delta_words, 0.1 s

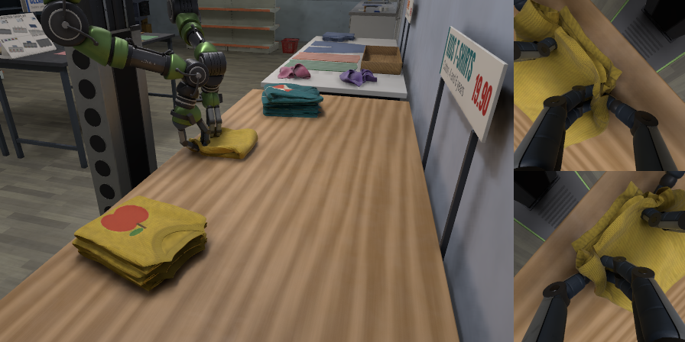R -183 478 1127, 25 95 21, 79 -32 52, 0, tips 0 -7 145, 12 10 147, -12 10 146. L -148 478 1242, 9 95 -31, -36 32 88, 3, tips 0 9 144, 12 -10 147, -12 -11 146. Base. Camera 504, 0 45 89, 100 0 0

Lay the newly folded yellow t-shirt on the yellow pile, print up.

R right 4 up 28 near 2 tipaway 4 cw 4 tipright 6 close 1t500532478i500472484m500474486 L right 4 up 27 tipnear 6 ccw 4 tipright 3 close 3t500469480i500527485m500525487 B500500500
